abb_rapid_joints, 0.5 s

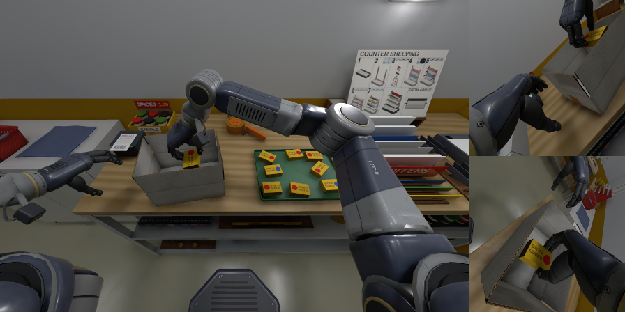R joints -1 96 -79 72 95 -72 -30, 463 146 192, 23 -13 -96, -14 98 -17, 43, tips 15 18 124, 23 76 126, 6 76 125, -10 43 56, -22 41 51. L joints 103 45 -51 117 85 -84 -27, 383 382 177, 35 -13 -93, -87 32 -38, 84, tips 15 3 125, 21 -96 125, 4 -96 126, -13 -97 122, -28 -97 106. Torso joints 555. Base. Head 0 47. Camera 112 3 565, 67 0 -74, 0 -100 0
T_ROB_R: MoveAbsJ [-0.9,95.9,-79.1,71.9,94.6,-72.5,-29.8], vmax, fine, tool0;
T_ROB_R: g_MoveTo 43.0;
T_ROB_R: Set_thumb [15.2,17.9,124.2];
T_ROB_R: Set_index [23.3,75.8,125.6];
T_ROB_R: Set_middle [6.4,75.9,125.3];
T_ROB_R: Set_ring [-10.0,42.8,55.7];
T_ROB_R: Set_little [-21.7,41.5,50.8];
T_ROB_L: MoveAbsJ [103.1,45.2,-51.1,116.7,85.3,-84.4,-26.6], vmax, fine, tool0;
T_ROB_L: g_MoveTo 83.5;
T_ROB_L: Set_thumb [14.9,2.6,124.5];
T_ROB_L: Set_index [21.1,-95.9,125.2];
T_ROB_L: Set_middle [4.2,-96.0,125.5];
T_ROB_L: Set_ring [-12.5,-96.6,122.0];
T_ROB_L: Set_little [-27.6,-96.9,106.2];
Set_torso [554.8];
Set_base [0.0,0.0,0.0];
Set_head [0.0,47.5];

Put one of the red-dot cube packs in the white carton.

T_ROB_R: MoveAbsJ [0.1,83.3,-87.7,74.1,85.3,-60.5,-30.1], vmax, fine, tool0;
T_ROB_R: g_MoveTo 28.0;
T_ROB_R: Set_thumb [16.1,28.9,123.0];
T_ROB_R: Set_index [22.7,70.4,124.9];
T_ROB_R: Set_middle [6.4,70.7,124.2];
T_ROB_R: Set_ring [-10.1,43.1,55.6];
T_ROB_R: Set_little [-21.3,41.5,50.7];
T_ROB_L: MoveAbsJ [103.2,44.9,-51.2,116.7,85.3,-84.4,-26.9], vmax, fine, tool0;
T_ROB_L: g_MoveTo 83.3;
T_ROB_L: Set_thumb [15.0,2.2,124.5];
T_ROB_L: Set_index [21.0,-95.3,125.1];
T_ROB_L: Set_middle [4.3,-95.8,125.3];
T_ROB_L: Set_ring [-12.5,-96.2,121.9];
T_ROB_L: Set_little [-27.4,-96.7,106.6];
Set_torso [555.8];
